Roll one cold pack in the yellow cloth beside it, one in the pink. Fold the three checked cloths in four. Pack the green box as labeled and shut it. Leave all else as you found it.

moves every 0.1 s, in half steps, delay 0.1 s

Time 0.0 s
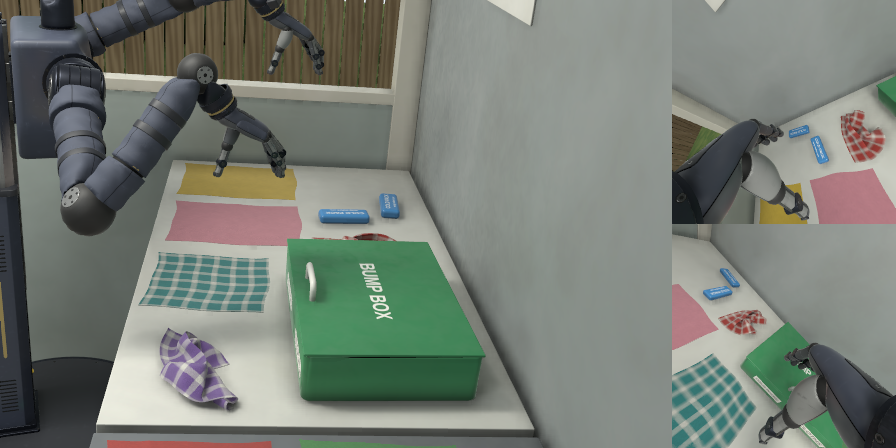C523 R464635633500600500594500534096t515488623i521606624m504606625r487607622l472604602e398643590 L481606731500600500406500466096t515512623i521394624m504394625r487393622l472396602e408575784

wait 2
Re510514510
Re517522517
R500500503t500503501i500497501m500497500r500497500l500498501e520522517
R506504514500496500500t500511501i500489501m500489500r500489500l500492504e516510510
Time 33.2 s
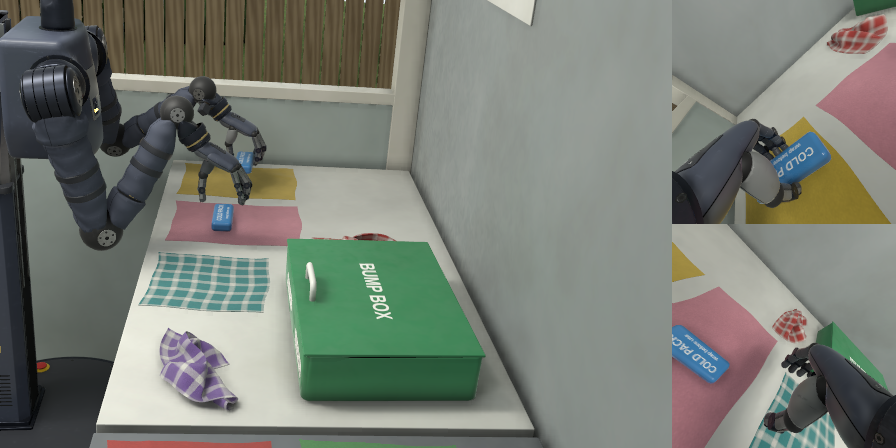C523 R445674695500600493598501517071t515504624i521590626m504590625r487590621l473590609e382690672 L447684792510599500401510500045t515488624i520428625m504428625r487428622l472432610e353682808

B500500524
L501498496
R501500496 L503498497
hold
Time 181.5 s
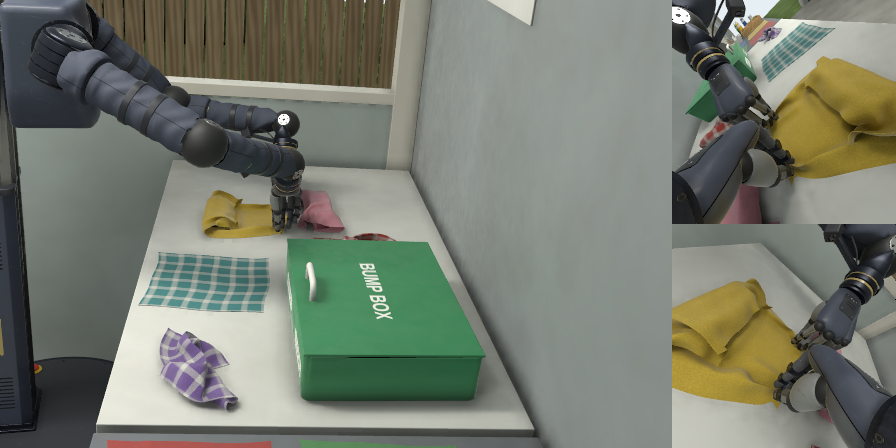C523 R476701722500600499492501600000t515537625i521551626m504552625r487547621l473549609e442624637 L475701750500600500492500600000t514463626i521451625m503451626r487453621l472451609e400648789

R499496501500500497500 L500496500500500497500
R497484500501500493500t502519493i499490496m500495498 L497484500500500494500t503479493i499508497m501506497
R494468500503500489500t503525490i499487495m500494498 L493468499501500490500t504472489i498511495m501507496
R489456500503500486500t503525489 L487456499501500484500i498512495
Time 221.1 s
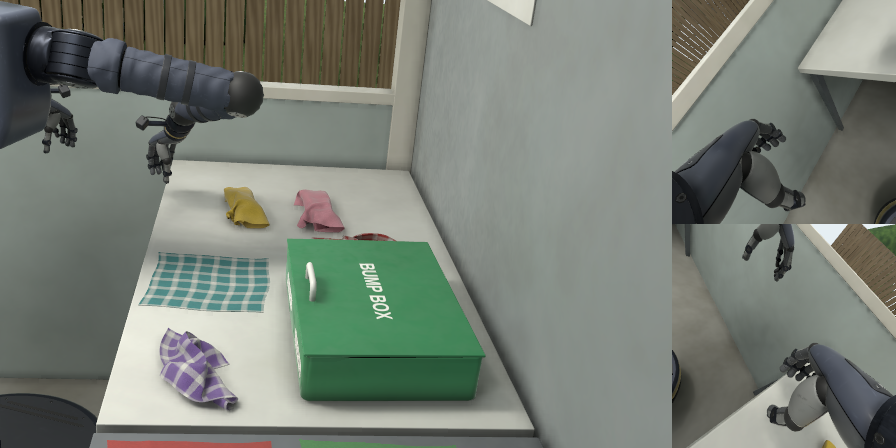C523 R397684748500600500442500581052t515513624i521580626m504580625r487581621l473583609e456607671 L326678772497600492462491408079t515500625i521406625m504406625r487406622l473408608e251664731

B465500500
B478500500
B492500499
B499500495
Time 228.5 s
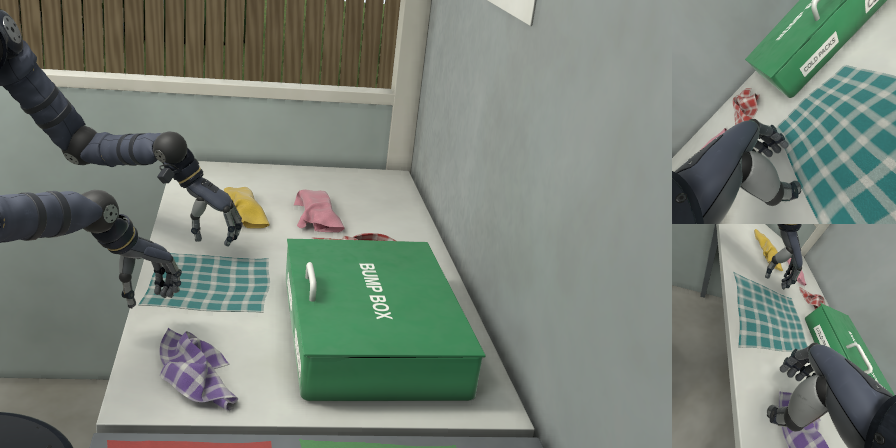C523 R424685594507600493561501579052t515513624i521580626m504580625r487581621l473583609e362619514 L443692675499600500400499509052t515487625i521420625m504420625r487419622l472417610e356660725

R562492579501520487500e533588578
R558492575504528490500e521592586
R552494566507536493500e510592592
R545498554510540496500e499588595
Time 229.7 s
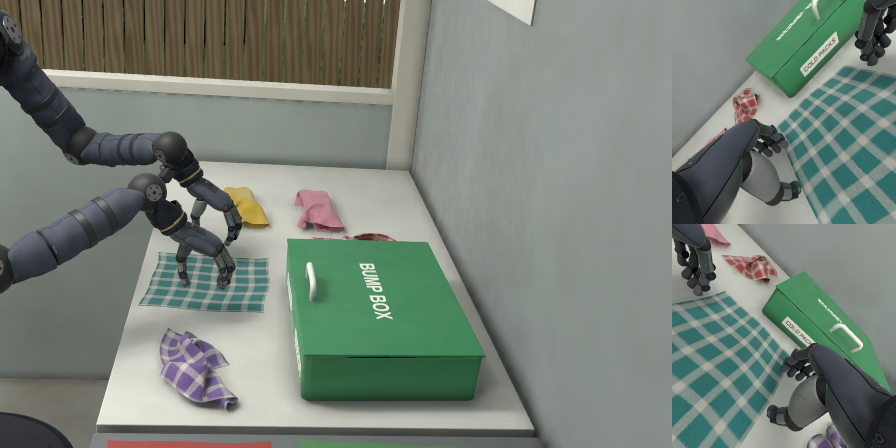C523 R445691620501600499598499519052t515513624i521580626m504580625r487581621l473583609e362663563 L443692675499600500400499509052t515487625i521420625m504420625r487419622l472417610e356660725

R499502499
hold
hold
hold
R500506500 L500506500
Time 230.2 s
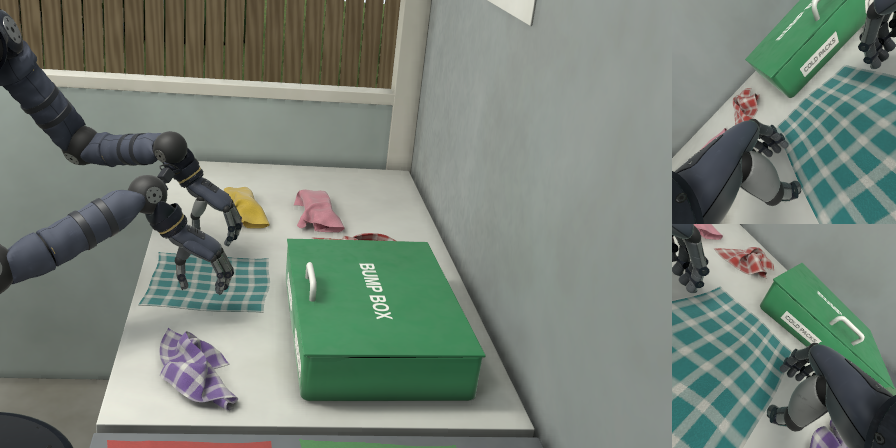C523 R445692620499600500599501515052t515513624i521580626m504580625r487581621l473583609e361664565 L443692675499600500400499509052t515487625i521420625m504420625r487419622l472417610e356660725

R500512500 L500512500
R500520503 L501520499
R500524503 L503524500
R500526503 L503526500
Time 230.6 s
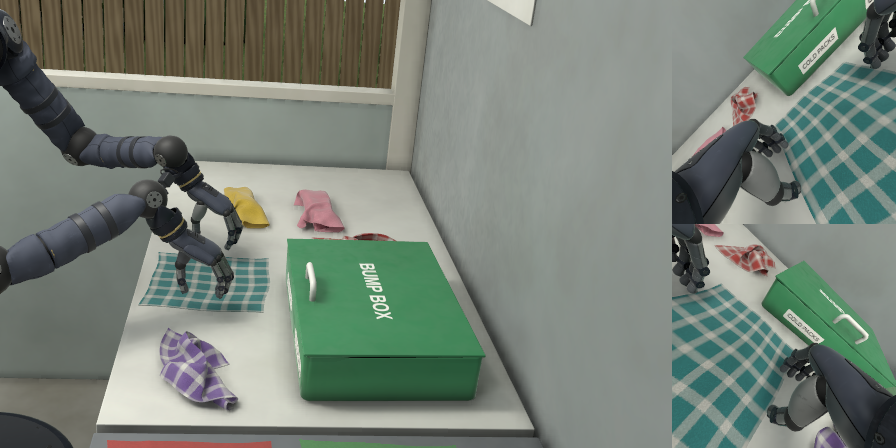C523 R445695620499600500599501515052t515513624i521580626m504580625r487581621l473583609e361664565 L443695675499600500400499509052t515487625i521420625m504420625r487419622l472417610e356661725

R499522501 L500524500
R500520500 L500520500
R500516500 L500516500
R500512500 L500514500
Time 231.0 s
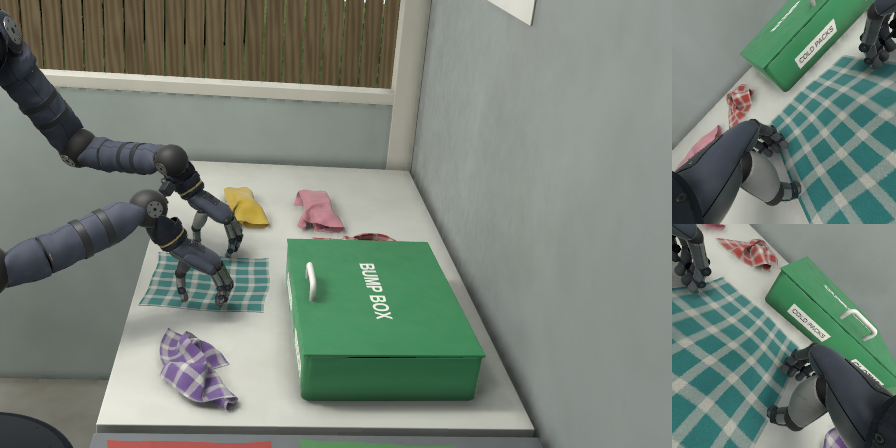C523 R445700620499600500599501515052t515513624i521580626m504580625r487581621l473583609e359665566 L443699675499600500400499509052t515487625i521420625m504420625r487419622l472417610e355662724

R500510500 L499510499
R500508500 L499508499
R499506501 L500506500
L500504500
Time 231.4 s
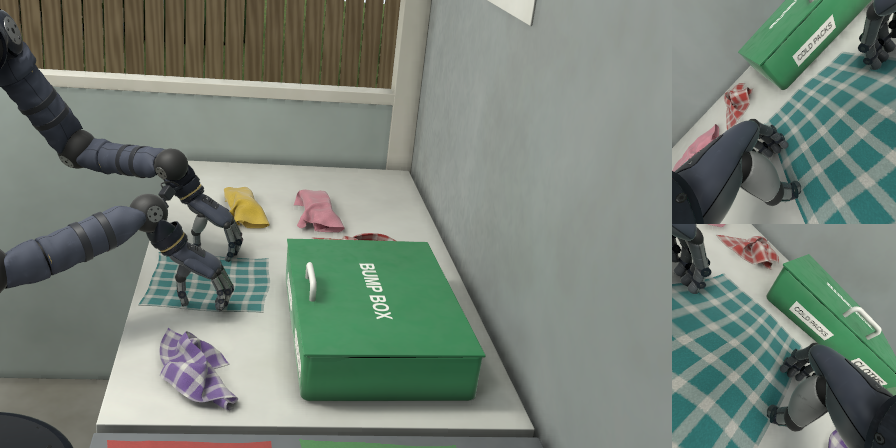C523 R445701620499600500599501515052t515513624i521580626m504580625r487581621l473583609e359665566 L443701675499600500400499509052t515487625i521420625m504420625r487419622l472417610e354662724

hold
R500504500
Li500499500
L500504500
hold
Rt500505501i500496500m500496501r500496500l500496500 Lt500496499i500504500m500504500r500504500l500503500
R503504500t500506500i500495500m500495500r500495500l500495500 L503504500t500495500i500505500m500505500r500505500l500504500
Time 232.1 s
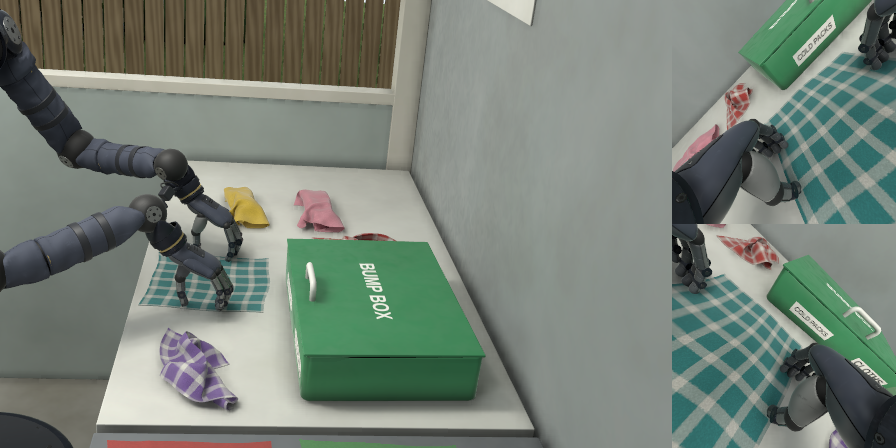C523 R445702620500600500599500515052t515513624i521580625m504580625r487581621l473583609e358665566 L443701675500600500400500509052t515487625i521420625m504420625r487419622l472417610e354662724

Rt500506500i500495500l500495500 Lt500495500r500505500
R503504500t500505500i500495500m500495500r500495500l500495500 L503504500t500496500i500505500m500505500r500505500l500504500
R504504499t500504500i500495500m500495500r500495500l500495500 L503504500t500496500i500505500m500505500r500505500
R504504499t500504500i500495500l500495500 L503504500t500496500i500505500r500505500l500504500
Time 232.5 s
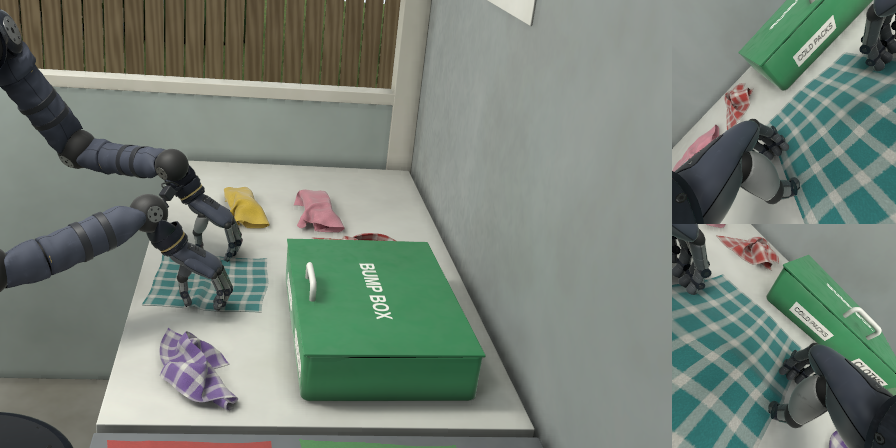C523 R445701620500600500599500515041t515519624i521575626m504574625r487575621l473576609e359665566 L444701675500600500400500509041t515482624i521425625m504426625r487426622l472422610e354662724

R504504499t500504500i500494500m500495500r500496500l500495500 L503504500t500496500i500505500m500504500r500505500l500504500
R504504499t500505500i500494500m500495500r500496500l500495500 L504504501t500496500i500505500m500504500r500505500l500504500
R504504499t500505500i500494500m500495500r500496500l500495500 Lt500495500i500505500m500504500r500505500l500504500
R504504499t500505500i500494500m500495500r500496500l500495500 L503504500t500495500i500505500m500504500r500505500l500504500
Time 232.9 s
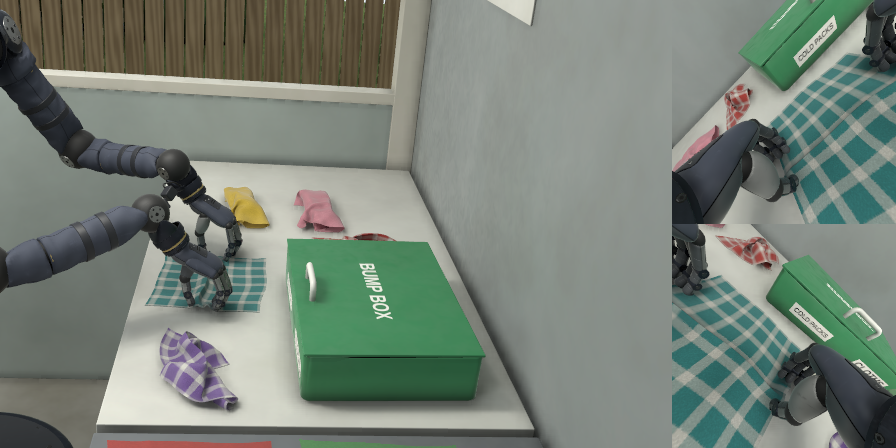C523 R446701620500600500599500515030t515523625i521568626m504568625r488569621l473570609e359665567 L445701675500600500400500509031t515477624i521431625m504431625r487432622l472427610e355662723

R504504499500502500500t500505500i500494500m500495500r500496500l500495500 L503504500t500495500i500505500m500504500r500505500l500504500
R504504499t500505500i500494500m500495500r500496500l500495500 L504504501t500495500i500505500m500504500r500505500l500505500
R504504499t500506500i500494500m500495500r500496500l500495500 Lt500495500i500505500m500504500r500505500l500505500
R504504499t500506500i500493500m500495500r500496500l500495500 L504504501500500500500t500495500i500505500m500504500r500506500l500506500
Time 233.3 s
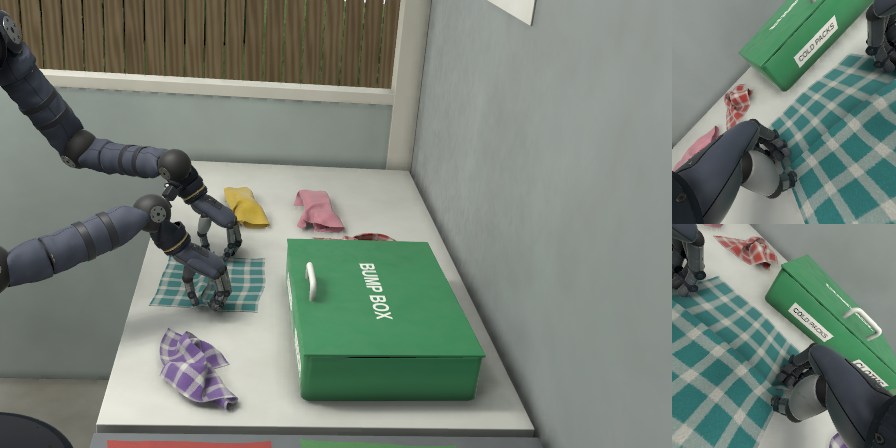C523 R447701620500600500599500515019t515528625i521562626m504562625r488564621l473564609e360665567 L445701675500600500400500509021t515472625i521436625m504436625r487438622l473432610e355662723

R504504499t500506500i500493500m500495500r500496500l500495500 Lt500495500i500505500m500504500r500506500l500506500
R504504499t500506499i500493499m500495500r500496500l500495500 L504504501t500495500i500505500m500505500r500506500l500506500
R504504499t500506500i500492499m500495500r500496500l500495500 Lt500494500i500506500m500505500r500506500l500506500
R506504497t500506500i500493499m500495500r500496500l500495500 L504504501t500494500i500506500m500505500r500506500l500506500
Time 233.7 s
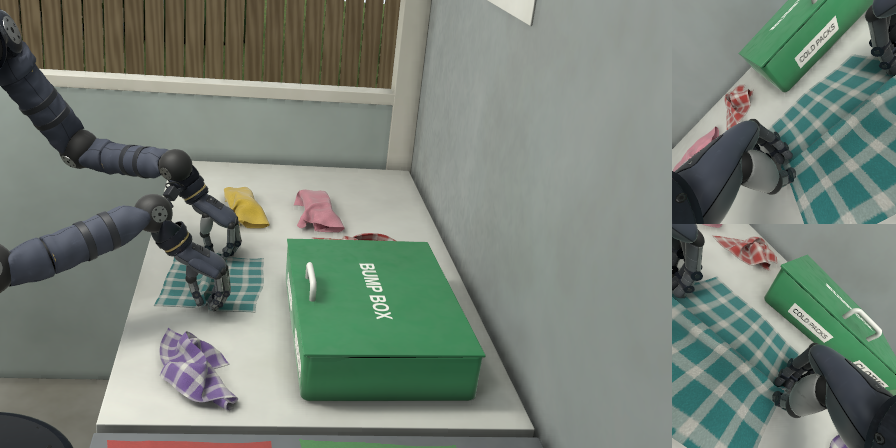C523 R447701621500600500599500515006t515534624i521554626m504556625r488560621l473557609e360665567 L446701675500600500400500509011t515467625i521442626m504441625r487445622l472439610e356662723

Ri500494499m500495500r500496500l500495500 Lt500493500i500506500m500505500r500506500l500506500
Rt500504499i500495498m500494499r500496500l500495500e506496494 L503506503t500492499i500507499m500505500r500505500l500506500
R504506499t500502499m500493499r500496500l500495500 L504506501t500496499i500507499m500506500l500506500
R506506497t501506498i499497499m500498499r500493500e511490486 L504508501i500507498m500507499l500505499
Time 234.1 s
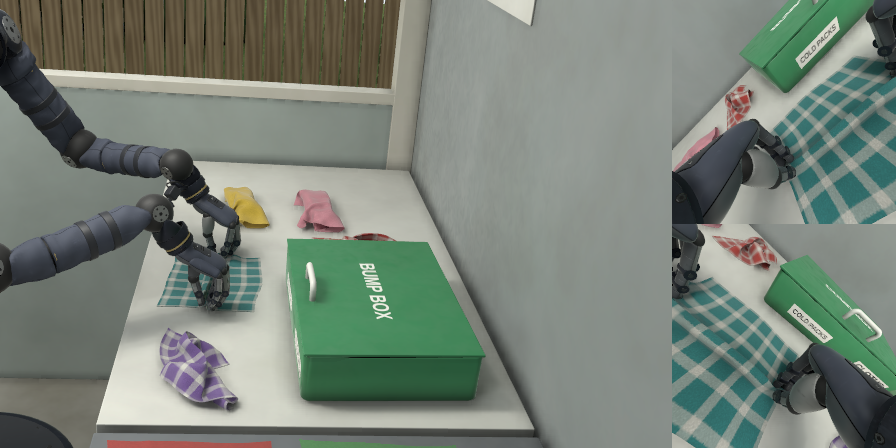C523 R448701621500600500599500515002t514535625i522551626m503552626r487555621l473551609e361664567 L447701675500600500400500509005t515466626i522447626m504444626r487452622l472447610e356662723

R506506497t501511497i499495498m501498498r500493500e513488484 L504508501i499502499m500508498
R506506497t501515496i499494498m501498498 L503508503t500490497i499503499m500503498
R506506497 L503508503t500485496i499504499m500502498
R506506497 L503508503t500483495i499506498m500503498
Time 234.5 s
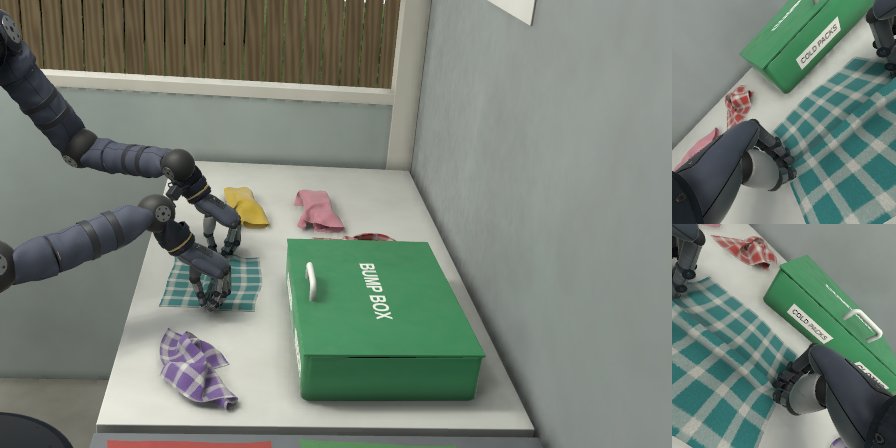C523 R449701621500600500599500515001t515536625i522551626m504552626r487548621l473549609e363662565 L448701675500600500400500509003t516466626i521449626m504448626r487453622l473451609e357661722

R506506497 L504508501
R506506497 L506508503
R506506497
R506506497 L504508504
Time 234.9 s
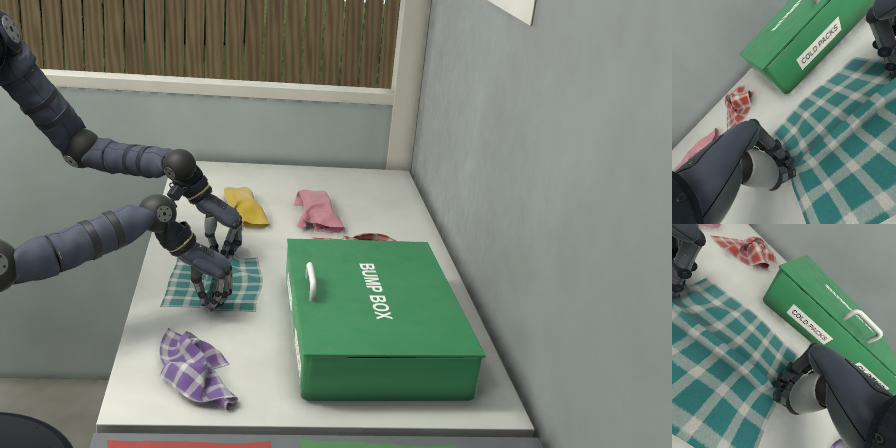C523 R449701621500600500599500515001t515536625i522551626m504552626r487547621l473549609e363662565 L448701675500600500400500509001t516465626i521451625m503449626r487453622l472451609e357661722

R506506497 L506508503
R507506499
hold
R506506497 L503508503
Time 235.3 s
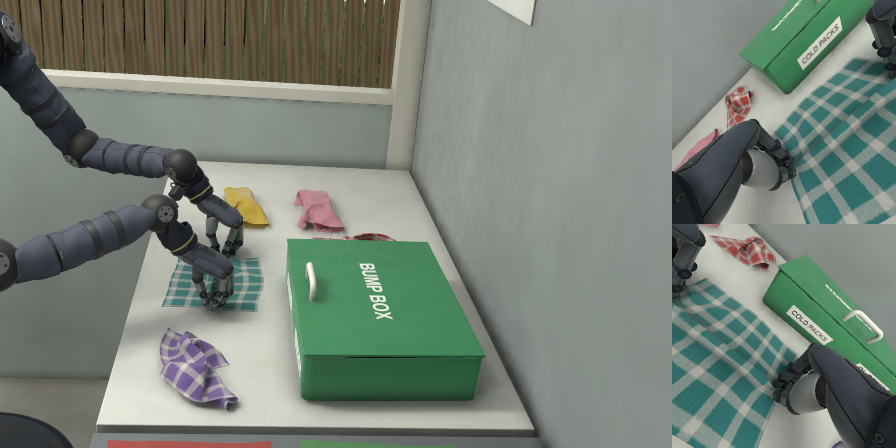C523 R450701621500600500599500515001t515536625i522551626m504552626r487547621l473549609e364662566 L449701675500600500400500509001t516465626i521451625m503449626r487453622l472451609e358661722

hold
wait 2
R503500497t502519494i498490497m500495498 L503504503t501479493i500507497m501504498
R503496497t503525490i498487494m500493496 L503498503t502472490i499511496m501506497
R504488496t503526490i498486494 L503490503t502472489i499511495
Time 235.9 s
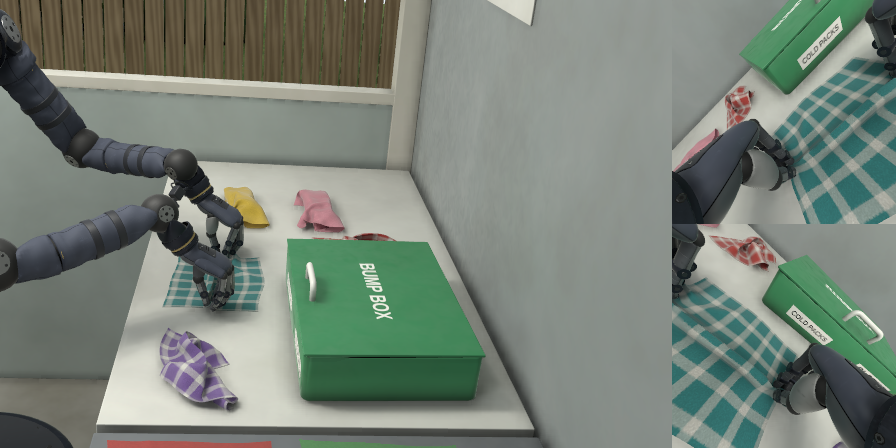C523 R450701621500600500599500515000t515536625i521551626m504552626r487547621l473549609e364662566 L449701675500600500400500509000t516465626i521451625m503449626r487453622l472451609e358661722

R504478496 L503480503t502472489
R503470497m501494497 L503472503i499514494
R503468497 L503468503t502474490m501504498
R506468497 L506466503
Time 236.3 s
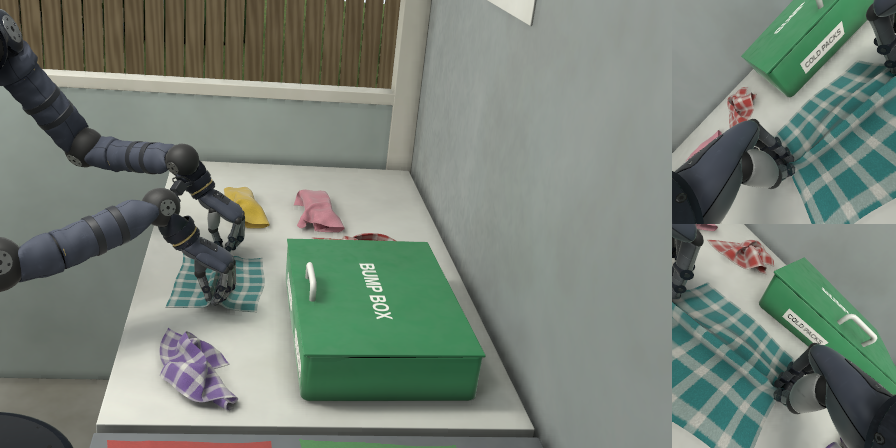C523 R451696620500600500599500515000t514537625i520552626m503551625r487547621l473549609e366661565 L450696675500600500400500509000t516461625i523448626m504451625r487453622l472451609e360660722

R508468497 L508466503t501475490
R513464499 L511464503e518486507
R516460499 L514460503
R518458499 L518458504
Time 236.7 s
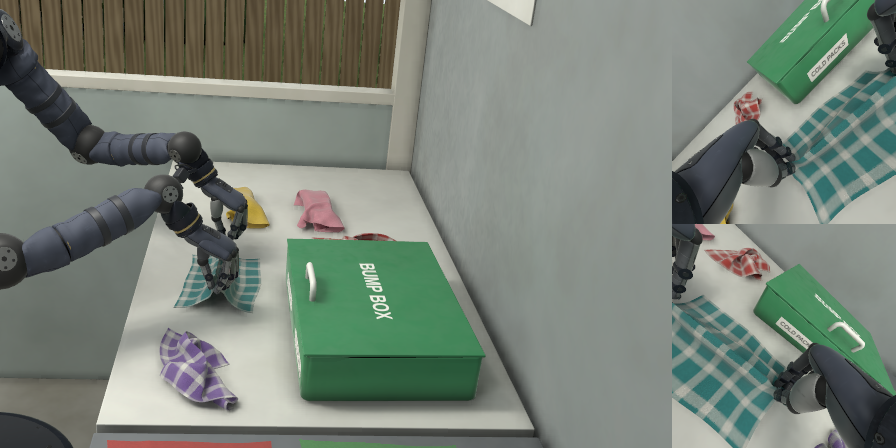C523 R452690620500600500599500515000t514537625i520552626m504551625r487547621l473549609e368659565 L451690675500600500400500509000t517461625i524447626m505450625r487453622l472451609e362658723

R521458499 L523456503
R525460497 L525460503
R528462497 L528464503
R530466499500500497500 L530468504500500497500
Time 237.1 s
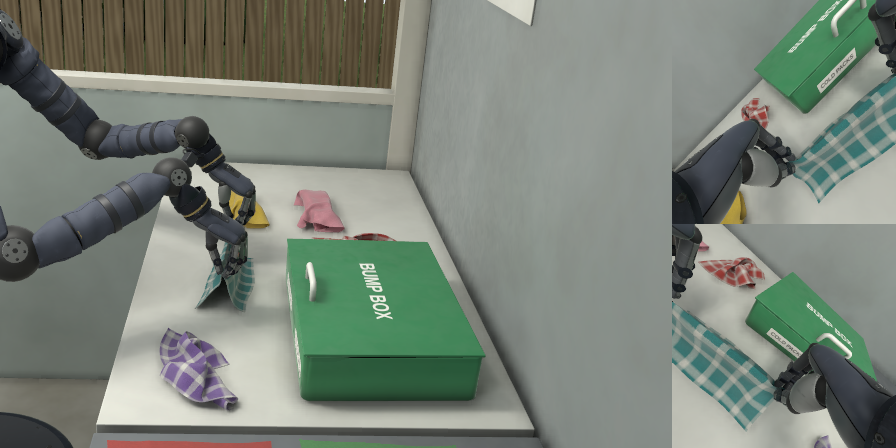C523 R457681620500600500599500515000t514537625i520552626m504551625r487547621l473549609e373655567 L456681675500600500400500509000t517461625i524447626m505450625r487453622l472451609e368655722

R531472500500500494500e527474493 L533468504500500494500
R533476499499500493500e530468484 L533474504501500493500
R533480496500500494500e525472491 L533478501501500493500
R528484497500500494500 L527486501
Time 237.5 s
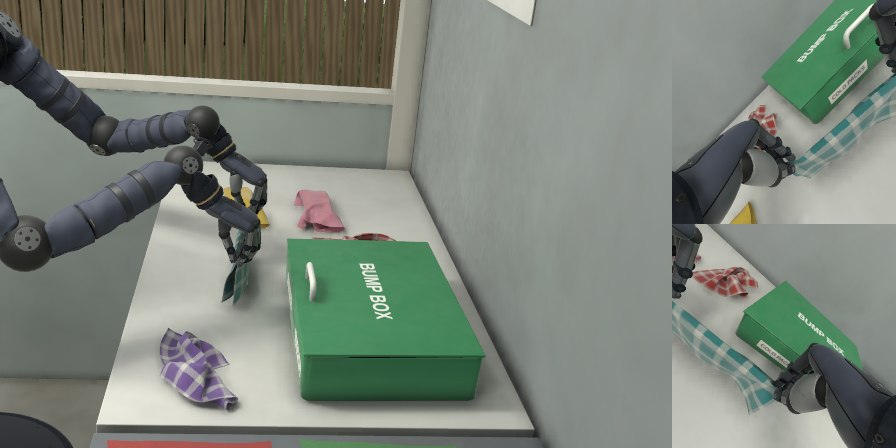C523 R463675621503600500599497515000t514537625i520552626m504551625r487547621l473549609e379650566 L462675676503600500400503509000t517461625i524447626m505450625r487453622l472451609e372651721

R521490499 L520490503500500497500
hold
L503498503
R500500497
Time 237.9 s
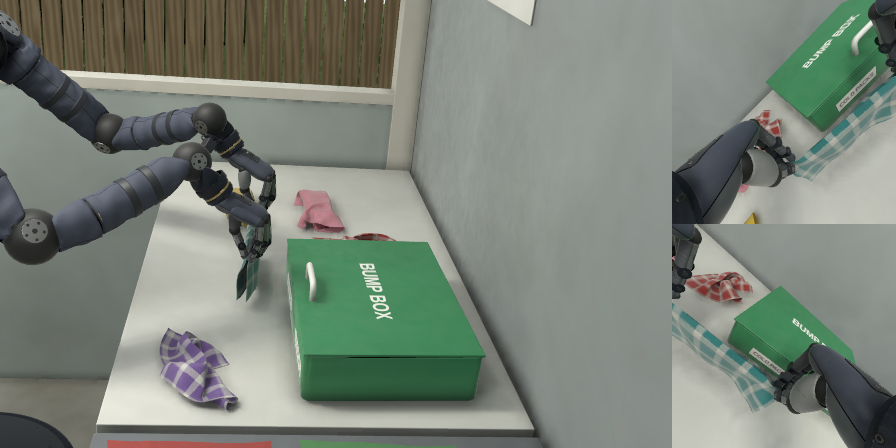C523 R468673621505600500599495515000t514537625i520552626m504551625r487547621l473549609e381648567 L466673676505600500401505509000t517461625i524447626m505450625r487453622l472451609e375650719

R500500497
hold
hold
hold
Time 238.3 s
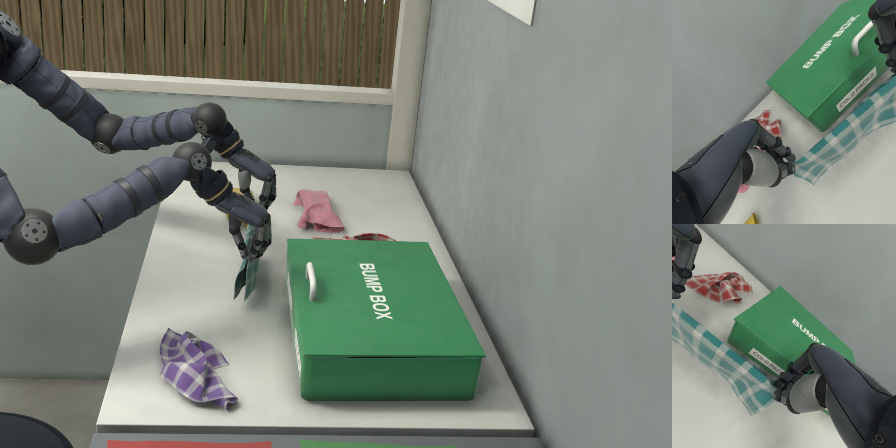C523 R468673620505600500599495515000t514537625i520552626m504551625r487547621l473549609e381648567 L467673676505600500401505509000t517461625i524447626m505450625r487453622l472451609e375650719

hold
hold
hold
hold
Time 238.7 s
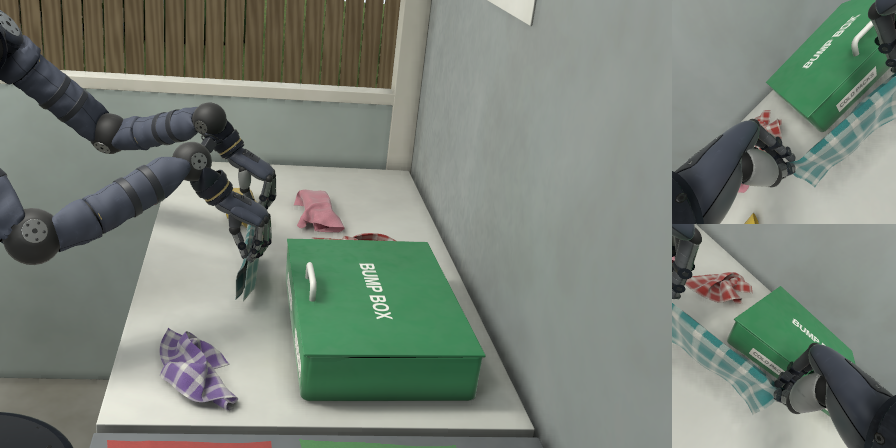C523 R468673621505600500599495515000t514537625i520552626m504551625r487547621l473549609e381648567 L467673676505600500401505509000t517461625i524447626m505450625r487453622l472451609e375650719

hold
hold
hold
hold
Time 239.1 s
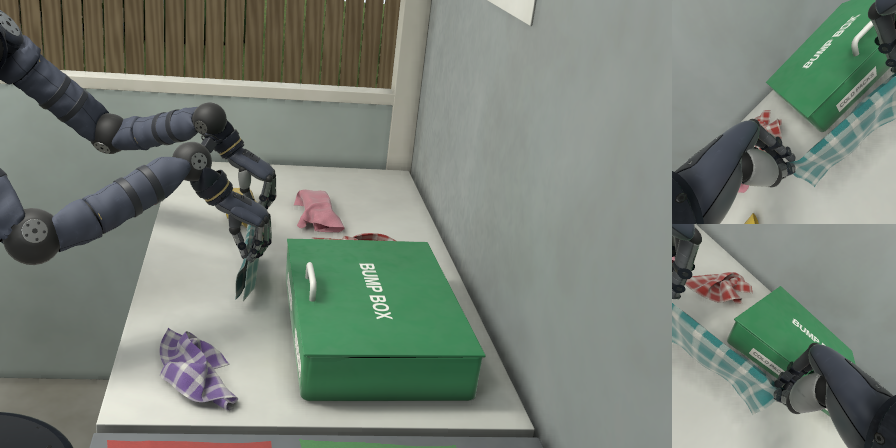C523 R468673621505600500599495515000t514537625i520552626m504551625r487547621l473549609e381648567 L467673676505600500401505509000t517461625i524447626m505450625r487453622l472451609e375650719

hold
hold
hold
hold
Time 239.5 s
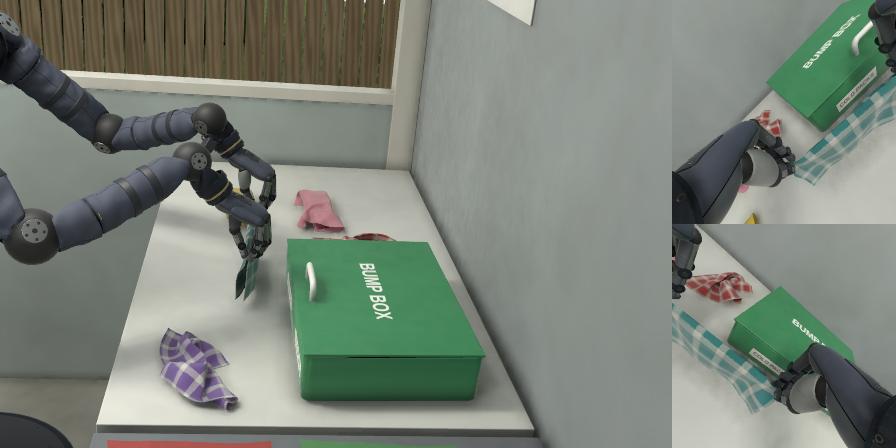C523 R468673621505600500599495515000t514537625i520552626m504551625r487547621l473549609e381648567 L467673676505600500401505509000t517461625i524447626m505450625r487453622l472451609e375650719

R497506497500500497500 L497504503500500497500
R492512497500500494500 L493510501501500493500
R486520497500500492500 L486518503501500490500
R482524499500500489500 L480524503500500489500
R476528499500500486500 L476528501500500486500
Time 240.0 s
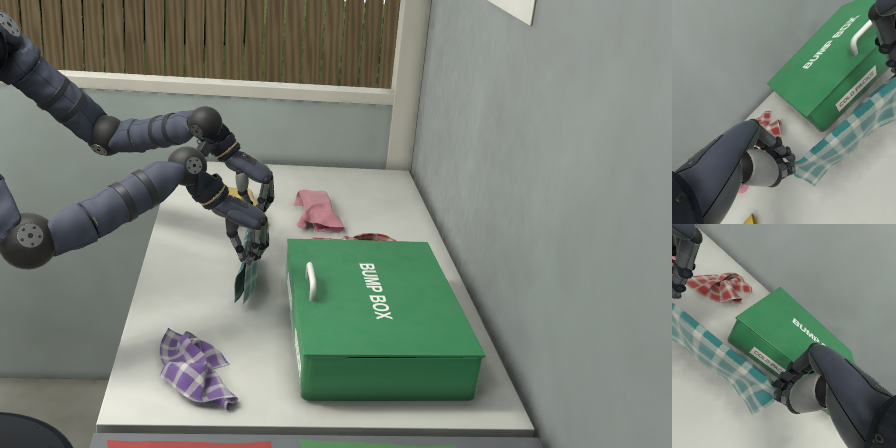C523 R467675620509600501598491515000t514537625i520552626m504551625r487547621l473549609e379650566 L465675676509600500401509509000t517461625i524447626m505450625r487453622l472451609e372652720

R472530497500500483500 L473530501501500484500
R467530496499500482500 L467530501501500482500
R467530496499500482500 L465530501501500482500
R465530496500500483500 L465530501501500482500
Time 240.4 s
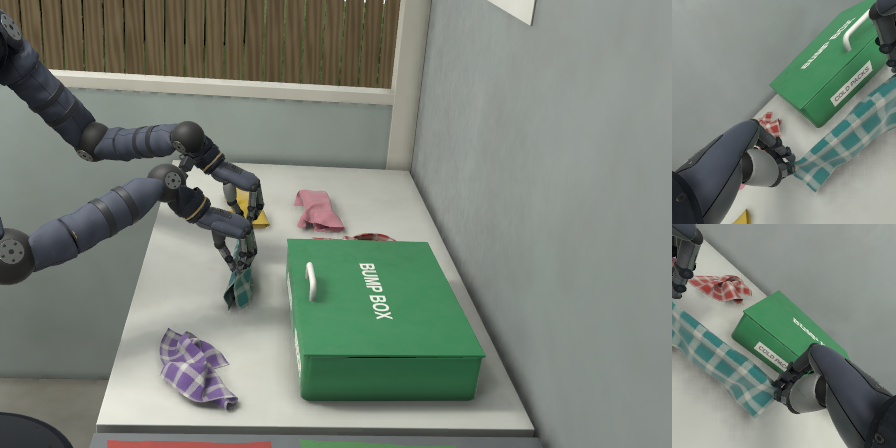C523 R461680620520598501597480515000t514537625i520552626m504551625r487547621l473549609e371656562 L460680676520598500402520509000t517460625i524447626m505450625r487453622l472451609e363658723

R463530497501502482500 L465530501501500482500
R463530497500502480500 L465530501501500482500
R463530497500500480500 L463528503501500482500
R463530497500500483500 L463528503500500480500
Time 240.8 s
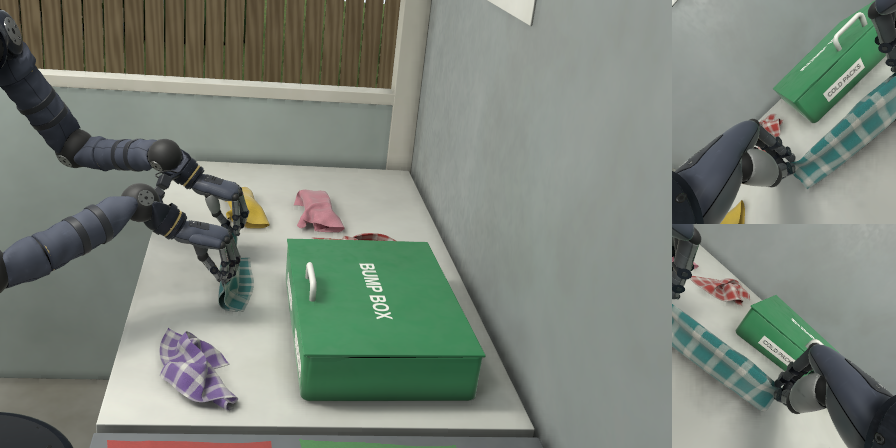C523 R455686620533594501593467514000t514537625i520553626m504551625r487547621l473549609e360663559 L453686675533594501406533510000t517460625i524447626m505450625r487453622l472451609e351663725

R463530497500500483500e449520486 L465530501500500480500
R465530496499500482500e446518489 L463530500501500482500e441516500
R465528496500500480500e443518494 L463528500501500482500
R463526497500500483500 L465526501500500483500
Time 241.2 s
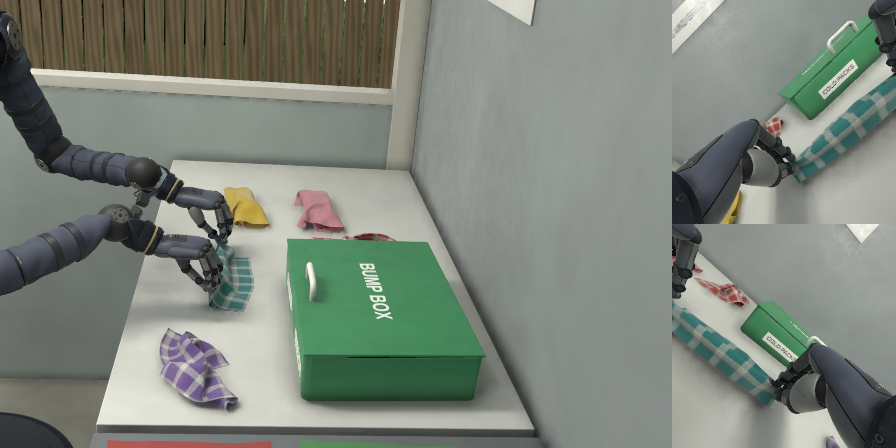C523 R448692620545589501588455515000t514538625i520553626m504552625r487547621l473549609e349667556 L446692675546589501411545510000t517460625i524447626m505450625r487453622l472451609e338667726

R465524499500500486500 L465524501501500484500
R469522497500500486500 L467522501501500487500
R470520496500500489500 L470520501500500489500
R472518497500500489500 L473518501500500489500
